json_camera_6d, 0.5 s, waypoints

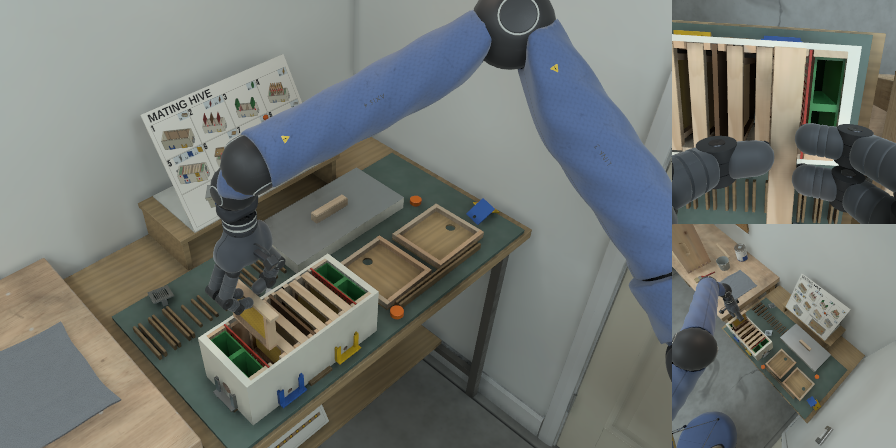R -160 136 1245, 1 74 67, -73 46 -50, 13, tips 0 -18 159, 15 17 160, -15 17 160. Base. Camera 1189, -1 -75 -66
{"arm": {"position": [-0.160, 0.136, 1.245], "rotation": [0.679, 0.485, -0.551, -0.734, 0.460, -0.500], "gripper": 0.013, "thumb": [0.000, -0.018, 0.159], "index": [0.015, 0.017, 0.160], "middle": [-0.015, 0.017, 0.160]}, "base": [0.000, 0.000, 0.000]}

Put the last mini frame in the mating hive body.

{"arm": {"position": [-0.160, 0.144, 1.242], "rotation": [0.680, 0.479, -0.555, -0.734, 0.456, -0.504], "gripper": 0.000, "thumb": [0.000, -0.014, 0.156], "index": [0.015, 0.013, 0.159], "middle": [-0.015, 0.014, 0.158]}, "base": [0.000, 0.000, 0.000]}
